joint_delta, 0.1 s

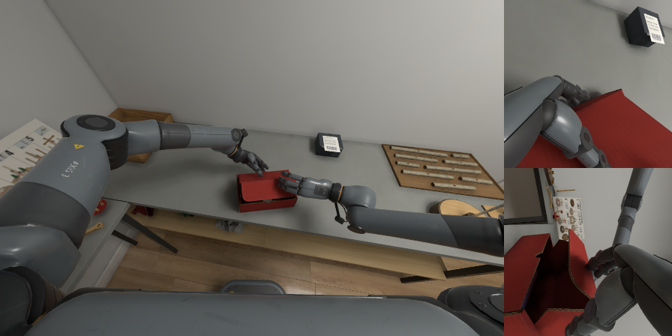R joints 37 84 -86 122 46 31 -39, 476 -142 939, 71 45 -54, -22 87 44, 87, tips 17 -5 124, 28 98 124, 6 98 125, -17 98 121. L joints 78 38 -98 76 137 -35 42, 565 -35 896, -57 -68 -46, -74 19 64, 96, tips 16 15 121, 29 -104 124, 6 -109 124, -18 -109 120. Torso joints 720. Base. Head 1 52. Camera 125 2 1468, 62 1 -78, 2 -100 0

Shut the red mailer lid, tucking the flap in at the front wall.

R455516568543538408342499t500499500i500497501m500500500r500500500 L505499494504495504502500t500500500i500496498m500500500r500500500 B500500500
